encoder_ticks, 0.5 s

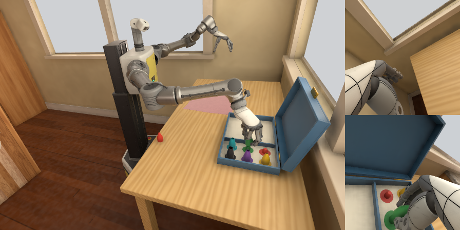R joints 57 77 -44 67 -125 77 -123, 690 -618 63, 0 -1 -100, 59 -81 1, 21, tips 15 32 134, 25 67 135, 7 71 135, -11 46 60. L joints 72 67 -39 121 71 -97 64, 626 249 245, 0 0 -100, -100 0 0, 104, tips 9 10 133, 25 -112 135, 6 -113 135, -11 -113 131. Torso joints 599. Base. Camera 511 -1306 601, -18 84 -51, 98 15 -9
2694,2924,1546,2811,624,2919,650,21,15,32,134,25,67,135,7,71,135,-11,46,60,2864,2811,1606,3430,2852,945,2774,104,9,10,133,25,-112,135,6,-113,135,-11,-113,131,599,0,0,2048

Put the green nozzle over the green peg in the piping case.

2670,2915,1539,2811,616,2892,668,6,13,50,128,24,62,133,7,59,131,-11,46,60,2864,2811,1606,3430,2852,945,2774,104,9,10,133,25,-112,135,6,-113,135,-11,-113,131,599,0,0,2048
